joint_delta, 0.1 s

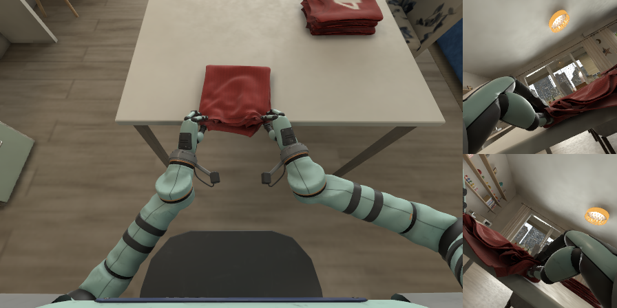R joints 26 45 -56 120 -42 -58 119, 482 -93 26, 73 34 -59, 61 6 79, 0, tips 13 30 105, 18 43 106, 3 42 106. L joints 3 12 -32 115 -63 -31 98, 480 73 27, 79 -30 -53, -58 -14 -80, 2, tips 13 -28 105, 18 -43 106, 3 -43 105. Torso joints 184. Base. Head 0 54. Camera 165 -1 498, 41 0 -91, 0 -100 0

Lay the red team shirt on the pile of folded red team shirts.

R501499500500501500499500t507544472i496470481m501484490 L500500500500500500500498t506456472i496529481m501515491 B500500500
